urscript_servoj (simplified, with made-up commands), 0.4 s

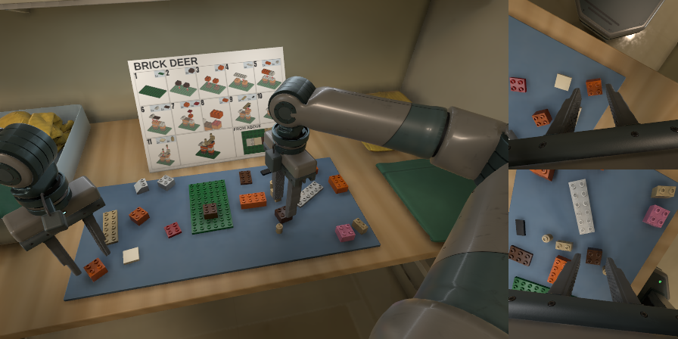R joints 86 54 -88 113 87 -90 -51, 555 -293 60, 0 0 -100, -94 -34 0, 48. L joints 95 33 -100 129 -92 82 -43, 451 109 61, 0 0 -100, -66 75 0, 48. Torso joints 587. Camera 94 -183 585, 74 -7 -67, -10 -100 -1
right: servoj([1.4931, 0.9362, -1.5281, 1.9696, 1.5146, -1.5667, -0.8893])
right: rq_move(160)
left: servoj([1.6580, 0.5711, -1.7430, 2.2485, -1.6002, 1.4267, -0.7517])
left: rq_move(160)
set_torso([0.587])

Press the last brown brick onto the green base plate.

right: servoj([1.4897, 0.9352, -1.5296, 1.9691, 1.5107, -1.5643, -0.8887])
left: servoj([1.6550, 0.5743, -1.7460, 2.2519, -1.6029, 1.4271, -0.7469])
